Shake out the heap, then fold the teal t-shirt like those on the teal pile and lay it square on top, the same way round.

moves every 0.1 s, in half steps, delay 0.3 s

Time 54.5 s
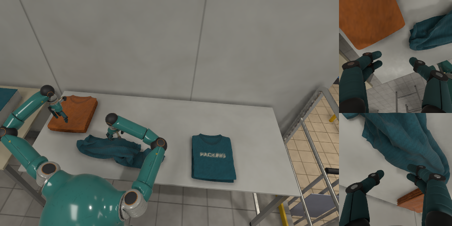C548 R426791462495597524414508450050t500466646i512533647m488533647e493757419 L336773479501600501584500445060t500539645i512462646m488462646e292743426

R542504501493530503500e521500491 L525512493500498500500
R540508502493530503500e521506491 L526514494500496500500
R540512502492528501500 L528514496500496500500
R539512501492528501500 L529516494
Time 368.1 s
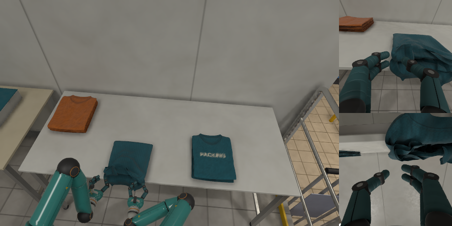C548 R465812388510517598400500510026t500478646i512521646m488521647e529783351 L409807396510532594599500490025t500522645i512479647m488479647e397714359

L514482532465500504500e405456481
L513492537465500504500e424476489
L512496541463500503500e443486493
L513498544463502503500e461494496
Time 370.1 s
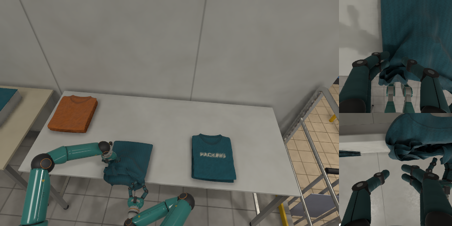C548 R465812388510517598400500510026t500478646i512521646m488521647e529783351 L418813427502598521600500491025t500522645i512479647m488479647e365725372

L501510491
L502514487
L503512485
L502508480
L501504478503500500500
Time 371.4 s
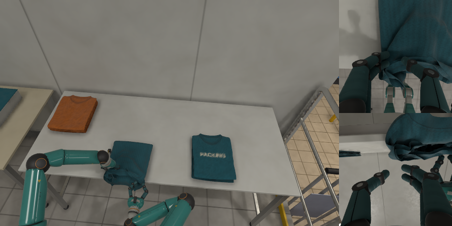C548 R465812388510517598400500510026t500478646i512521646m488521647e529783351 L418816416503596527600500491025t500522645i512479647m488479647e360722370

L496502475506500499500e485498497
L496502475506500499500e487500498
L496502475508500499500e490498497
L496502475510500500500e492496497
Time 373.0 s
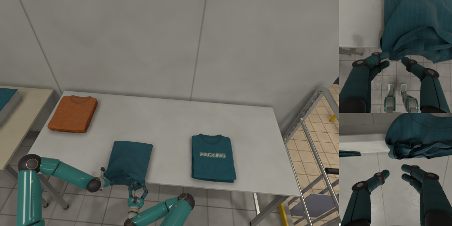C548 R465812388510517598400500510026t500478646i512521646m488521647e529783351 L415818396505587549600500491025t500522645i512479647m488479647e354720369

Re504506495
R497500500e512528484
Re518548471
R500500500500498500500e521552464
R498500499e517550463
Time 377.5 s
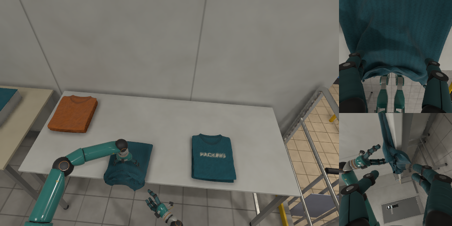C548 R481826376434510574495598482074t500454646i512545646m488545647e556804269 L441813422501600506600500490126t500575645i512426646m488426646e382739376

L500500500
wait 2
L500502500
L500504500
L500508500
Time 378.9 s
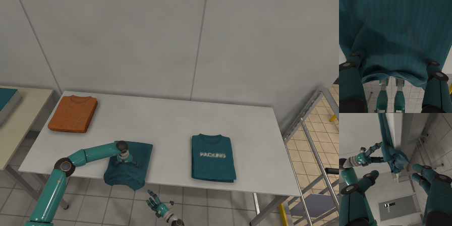C548 R482827376432511573498598483074t500454646i512545646m488545647e556803270 L441818422500600506600500490126t500575645i512426646m488426646e382742377

L500512500
L500512500
L500510500
L500512500
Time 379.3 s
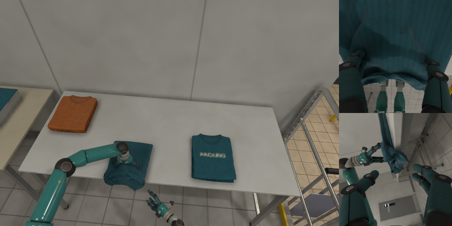C548 R482827376432511573498598483074t500454646i512545646m488545647e556803270 L441821422500600506600500490126t500575645i512426646m488426646e382743377

L500512500
L500512500
L502512501
L502512501
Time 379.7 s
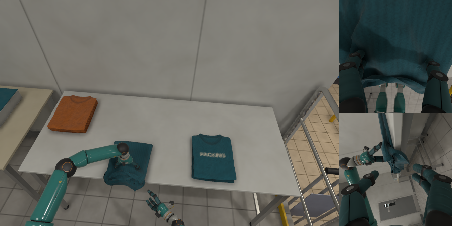C548 R482827376432511573498598483074t500454646i512545646m488545647e556803270 L441823422500600506600500490126t500575645i512426646m488426646e383745377

L500510500
L500498500i500501501m500501501
Lm500502501
Li500502501
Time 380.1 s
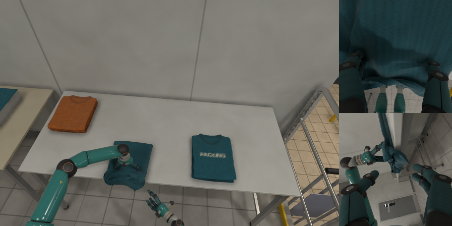C548 R482826376432511573498598483074t500454646i512545646m488545647e556803270 L441825422500600506600501490126t500575645i512425646m488425646e383746377

hold
Li500502501
hold
hold
hold
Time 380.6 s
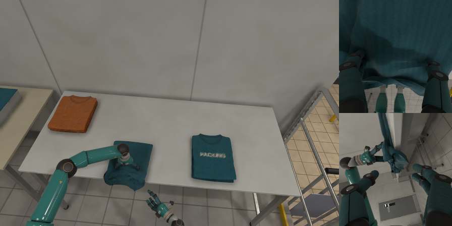C548 R482827376432511573498598483074t500454646i512545646m488545647e556803270 L441824422500600506600501490126t500575645i512426647m488426647e383745377

L500502500
L500502497m500502500
L499502494i500502500
L499502492t500500501
L500502490m500501501
L499500492498500499500
L499502492t500499500m500500501
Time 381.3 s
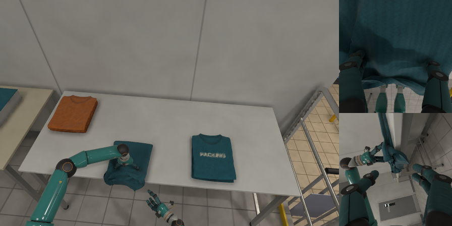C548 R482827376432511573498598483074t500454646i512545646m488545647e556803270 L441824421500600506600501490126t500576645i512427647m488427646e382745377

L500502490
L500502490
L499502492i500500501
L499502492
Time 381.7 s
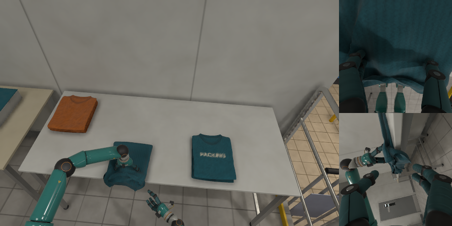C548 R482827376432511573498598483074t500454646i512545646m488545647e556803270 L441824419500600505600500490126t500575646i512427647m488427647e381744377

L499502492
L499502492i500501500m500500499
L499502492
L499500492
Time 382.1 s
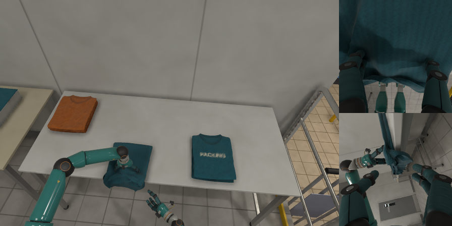C548 R482827376432511573498598483074t500454646i512545646m488545647e556803270 L440824417500600505600500490126t500575646i512426647m488426647e380743377

L499500492
L499502494t500500499
L499502494
L500502497
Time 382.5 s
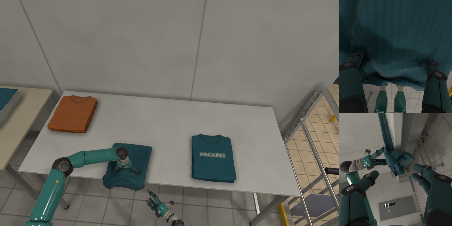C548 R482827376432511573498598483074t500454646i512545646m488545647e556803270 L440824415500600505600500490126t500575646i512426647m488426646e379742377

hold
hold
Lm500500501
Lt500500501
hold
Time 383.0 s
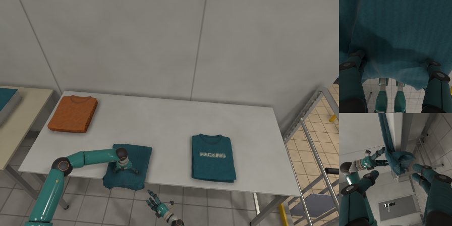C548 R482827376432511573498598483074t500454646i512545646m488545647e556803270 L440824415500600505600500490126t500575645i512426646m488426646e379742377

hold
hold
R499502504506500499500t500497500i500503500m500503500
R497506510511500498500
R497510518516500499500
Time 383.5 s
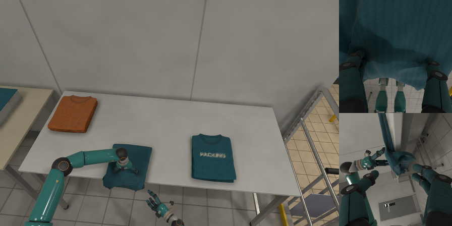C548 R482827376432511573498598483074t500454646i512545646m488545647e556803270 L440824415500600505600500490126t500575646i512426646m488426647e379742377

R496512519520500500500
R498512520523500499500 Lm500501500
R496512522522500496500
R496512522522500496500
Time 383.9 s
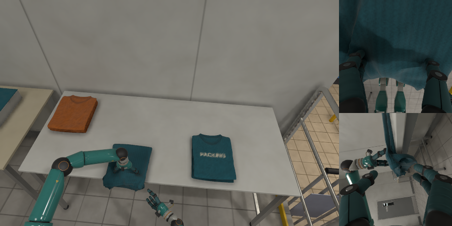C548 R481828380432504574499600494079t500451646i512548647m488547647e551813270 L440824415500600505600500490126t500575646i512426646m488426647e379742377

R496512522523500499500
R496512522523500499500
R496512522521500498500
R497508518517500497500
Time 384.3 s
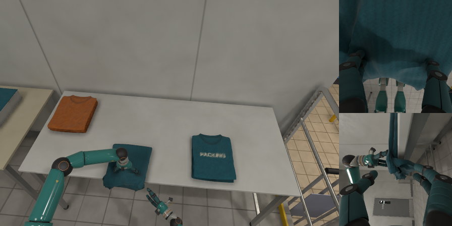C548 R481831384432492573501599511079t500451646i512548647m488548647e540824271 L440824415500600505600500490126t500575646i512426646m488426647e379742377

R498506513514500498500
R500504507 Lm500500499
hold
hold
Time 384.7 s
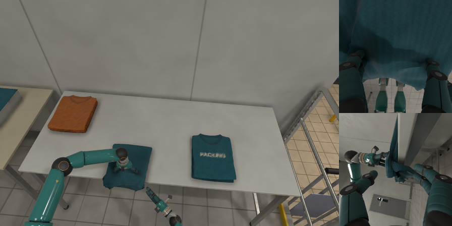C548 R480833388432484572502597524079t500451646i512548646m488548647e534830273 L440824415500600505600500490126t500575646i512426646m488426647e379742377

hold
Li500501501m500500501
Rt500493500i500507500m500507500
R500498503503500500500t500492500i500508500m500508500 L500502497
R501496508 Lt500499499
R502496511506500499500 L500502497
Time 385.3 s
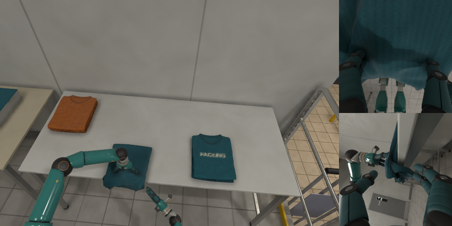C548 R480833388432483571502597526082t500450646i512549647m488549647e532832274 L440824415500600505600500490126t500575646i512426647m488425646e379742377

R499496512506500499500 L501502496m500501500
R499496512506500499500 L499502494i500502500
R499496512507500500500 L499502494
R499496512507500500500 L501502496t500501501
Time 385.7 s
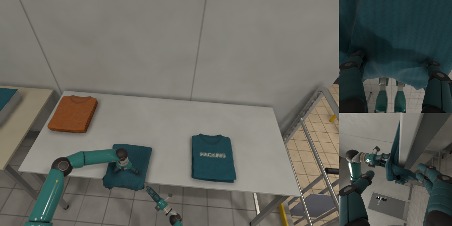C548 R480832390432481571503596529094t500444646i512555647m488555647e531833276 L440825414500600505600500490126t500574645i512426647m488426646e379742377

R497496510506500499500 L501502496
R497496510506500499500 L499502494m500501501
R497496510507500500500 L499502494
R496496509507500500500 L499502494
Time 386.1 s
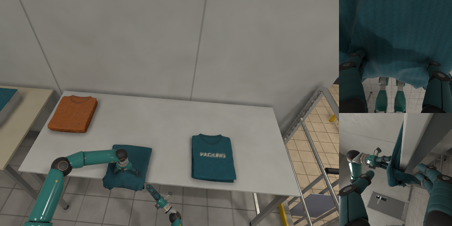C548 R480831393432477570503594534095t500443646i512555647m488555647e529834279 L440825413500600505600500490126t500575645i512426646m488426646e378741377

R495496511506500499500 Lt500499500
R495498511506500499500 L500502497
R494498508506500499500 L499502494
R494498508506500499500 Li500501501
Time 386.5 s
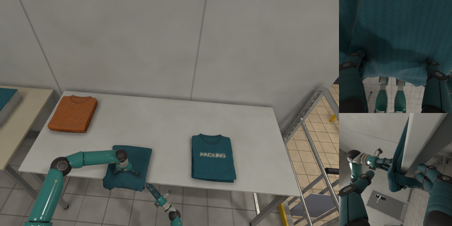C548 R479830395432474568504592538095t500443646i512555647m488555647e527836282 L440824412500600505600500490126t500575646i512426646m488426647e378741377

L500502497
R499500502
Li500501500m500500499
hold
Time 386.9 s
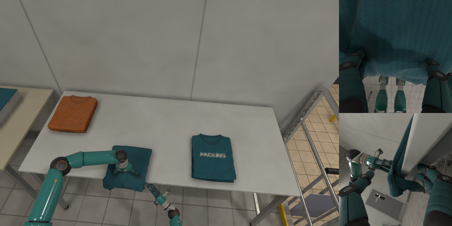C548 R478830397431472567504591542095t500443646i512555647m488555647e525837283 L440824411500600505600500490126t500575645i512426647m488426647e378740377

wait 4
Li500500501m500500501
R494500501
R492500501
R490500500
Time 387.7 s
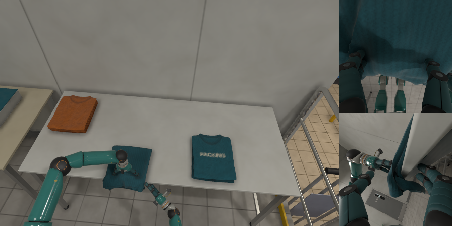C548 R478830396431472567504591542095t500443646i512555647m488555647e525837284 L440824411500600505600500490126t500575645i512426646m488426646e378740377

R490500500 Li500501500
R487500501
R487500501
R489502502
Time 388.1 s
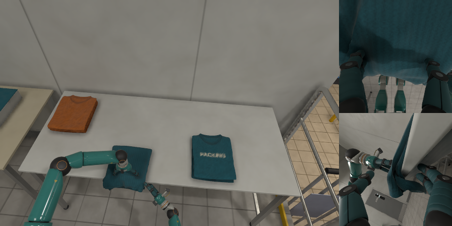C548 R476830397431472567504591542095t500443646i512555647m488555647e524837284 L440824411500600505600500490126t500575645i512426647m488426647e378740377

R489502502 Li500501500
R487500501502502501500
R487500501
R490500500500500500500
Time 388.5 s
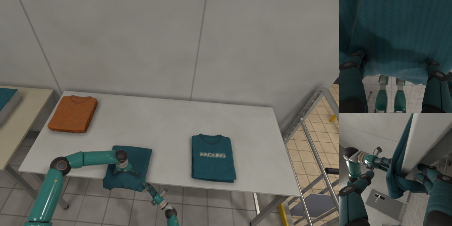C548 R474830397432472567504591542095t500443646i512555647m488555647e523838284 L440824411500600505600500490126t500575645i512426647m488426647e378740377

R490500500
R489500502
R487500501 Lt500501500
R487500501
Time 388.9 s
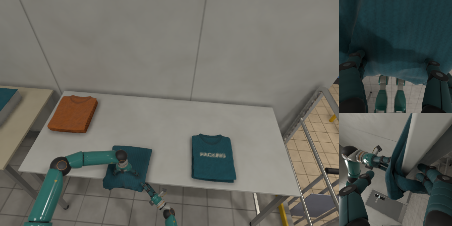C548 R471830397432472568504591542095t500443646i512555647m488555647e521839284 L440824411500600505600500490126t500575645i512426646m488426647e378740377

R489500502
R489500502 Lm500500499
R487500501 Lt500499500
R487500501
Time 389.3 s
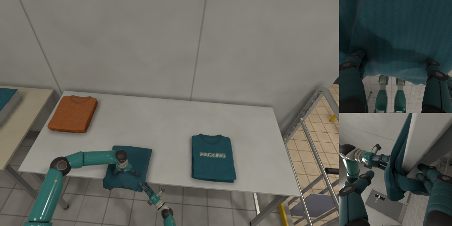C548 R469830397432472568504591542095t500443646i512555647m488555647e520839284 L440824411500600505600500490126t500576645i512426646m488426647e378740377

R490500500
R490502500
R489502502 Lm500501501
R489500502 Lt500500501
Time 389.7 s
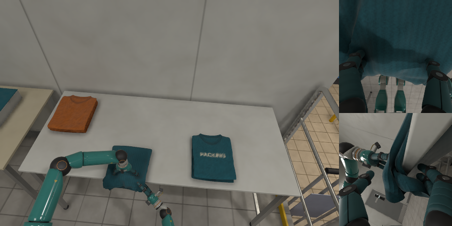C548 R466830397432472568504591542095t500443646i512555647m488555647e519840285 L440825411500600505600500490126t500575645i512426646m488426646e378740377

R490500500
R490500500 Lt500499501
hold
R497500500 Lt500499500
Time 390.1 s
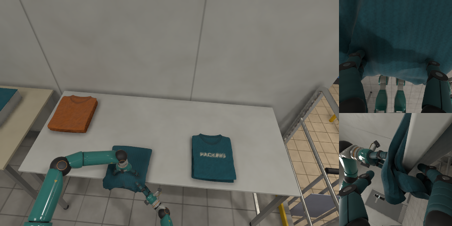C548 R463830398432472568504591542095t500443646i512555647m488555647e518841285 L440825411500600505600500490126t500576646i512426646m488426646e378740377

hold
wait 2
R501500498497500500500e513494499
R500498497493500500500 Lt500500499
R500496497490500500500 Li500501501
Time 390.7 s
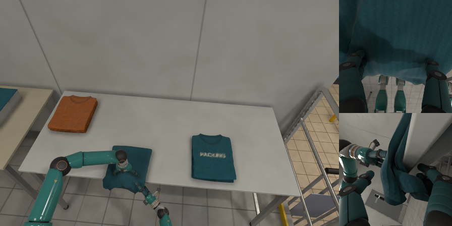C548 R463830398432472568504591542095t500443646i512555647m488555647e517841286 L440824411500600505600500490126t500575646i512426646m488426647e378740377

R500496497487500501500
R499496494484500501500
R499496494484500501500
R498494496484500501500
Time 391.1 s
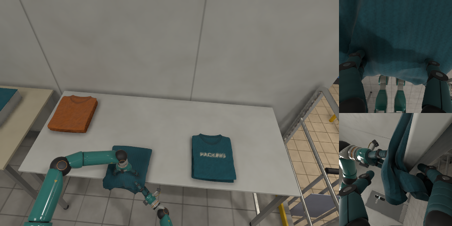C548 R462830397432475569504593537095t500443646i512555647m488555647e522838285 L440824411500600505600500490126t500575645i512426647m488426647e378740377

R500494497484500501500
R501494496486500502500
R499496494486500502500 Lt500500501
R498496496486500499500 Lt500499501
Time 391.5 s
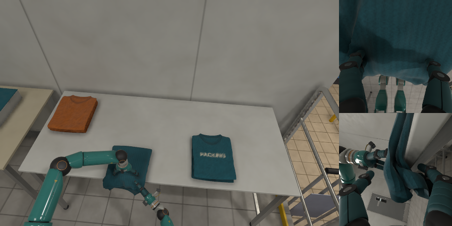C548 R462829396432483572503597525095t500443646i512555647m488555647e529834285 L440825411500600505600500490126t500575645i512426647m488426647e378740377

R500494497486500499500
R501494496484500501500 Lt500498501m500500501
R499496494486500502500 Li500502500
R500496497489500502500
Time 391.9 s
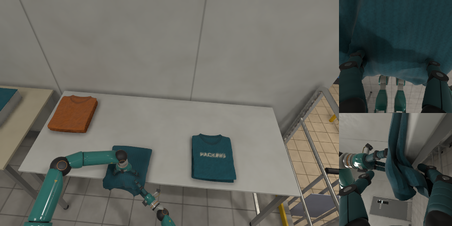C548 R462828396433490573502599515095t500443646i512555647m488555647e537829287 L440824411500600505600500490126t500575645i512426647m488426647e378740377

R501498498490500500500
Li500501500
Lm500500499
hold
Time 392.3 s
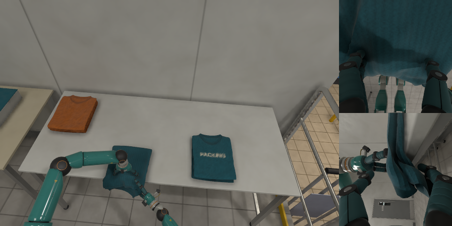C548 R462827395433496574500600505095t500443646i512555647m488555647e542823290 L440824411500600505600500490126t500574646i512426647m488426647e378740377

hold
hold
Rt500510500i500492500m500493500
Rt500514500i500488500m500488500
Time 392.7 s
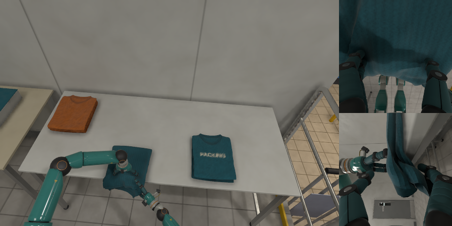C548 R462827395433498574501600504095t500443646i512555647m488555647e543823290 L440824411500600505600500490126t500574646i512426646m488426647e378740377

Ri500488500m500488500 Lt500500499i500501501
Ri500488500m500488500
Ri500488500m500488500
Rt500503500i500488500m500488500 Lt500500501m500501500
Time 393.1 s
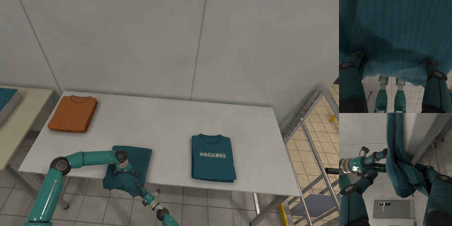C548 R462827395433498574501600504073t500455646i512545647m488546647e543823290 L440825411500600505600500490126t500574646i512426646m488426646e378740377

Rt500505500i500488500m500488500 Lt500499501
Rt500511500i500494500m500490500 Lt500498501
Rt500512500i500495500m500495500 Lt500498501
Rt500512500i500496500m500496500
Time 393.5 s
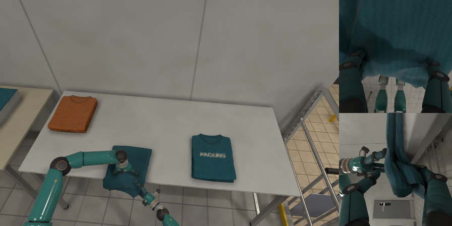C548 R462827395433498574501600504056t500459646i512532647m488533647e543823290 L440825411500600505600500490126t500575646i512426647m488426646e378740377

Rt500506499i500492499m500493499
Ri500498500m500498500
Rt500501500 Lm500500501
Rt500501500
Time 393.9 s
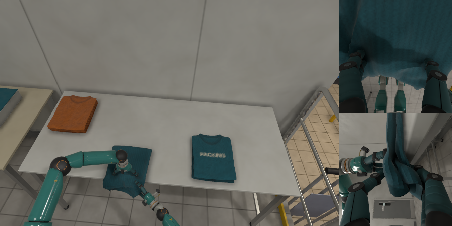C548 R462827395433498574501600504037t500472646i512526647m488526647e543823290 L440824411500600505600500490126t500574646i512426647m488426646e378740377

Lt500500499m500501501
hold
hold
hold
Lt500500501
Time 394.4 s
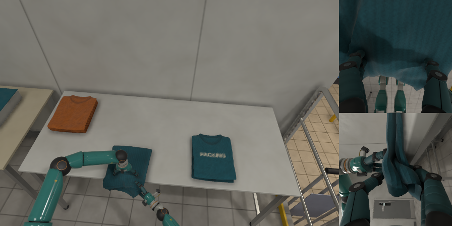C548 R462827395433498574501600504035t500473645i512526647m488525647e543823290 L440824411500600505600500490126t500574645i512426647m488426647e378740377

Lt500499501
hold
Lt500498501
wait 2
Rt500505500i500495500m500495500
hold
Ri500495500m500495500 Lm500500499
Rt500505500i500495500m500495500 Lt500499500
Ri500495500m500495500 Lt500500499
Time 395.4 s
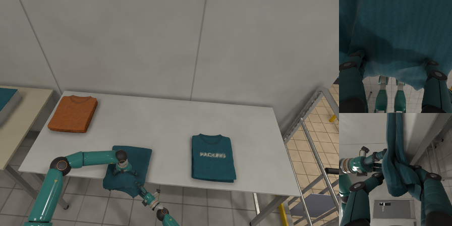C548 R462827395433498574501600504031t500475645i512524647m488524647e543823290 L440824411500600505600500490126t500573646i512426647m488426647e378740377

Rt500505500i500495500m500494500
Rt500505500i500495500m500494500 Lt500501500
Rt500505500i500495500m500494500 Lt500500501m500501501
Rt500505500i500495500m500494500 Lt500499501
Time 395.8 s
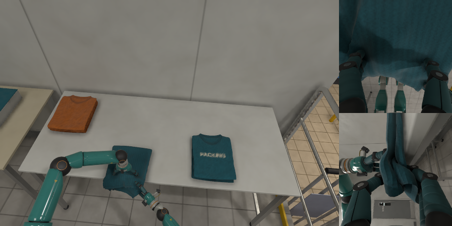C548 R462827395433498574501600504019t500481645i512518647m488518647e543823290 L440824411500600505600500490126t500574645i512426647m488426646e378740377

Rt500505500i500494500m500494500
Rt500505500i500494499m500493499 Li500501500
Rt500506500i500493499m500493499
Rt500506499i500493499m500493499
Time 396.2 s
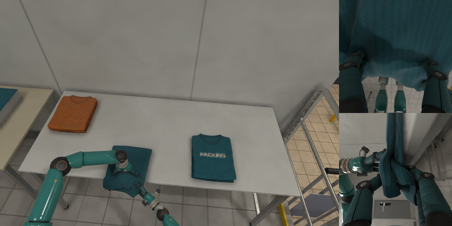C548 R462827395433498574501600504009t500486646i512513647m488512648e543823290 L440824411500600505600500490126t500574646i512426647m488426646e378740377

Rt500502499i500493499m500492499
Ri500492499m500491499
Rt500509497i500493497m500493497
Rt500522490i500486493m500485492
Rt500532483i500478488m500477487 Lt500501500
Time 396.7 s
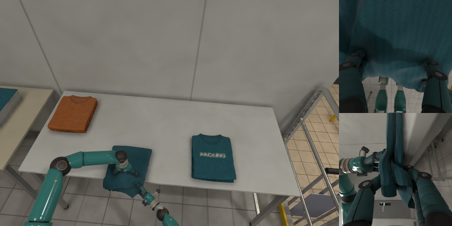C548 R462827395433498574501600504006t500487647i512511648m488509648e543823290 L440824411500600505600500490126t500574646i512426646m488426647e378740377

Rt500534480i500475486m500474485
Rt500533480
hold
hold
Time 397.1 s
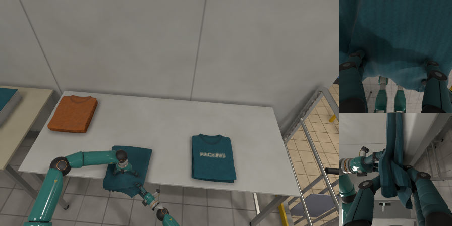C548 R462827395433498574501600504003t500488646i512509647m488508648e543823290 L440824411500600505600500490126t500575646i512426646m488426647e377740377

Lt500500499
hold
Lt500501499
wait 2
Li500501501
hold
Lt500499501
Lm500500501
Lt500498501
hold
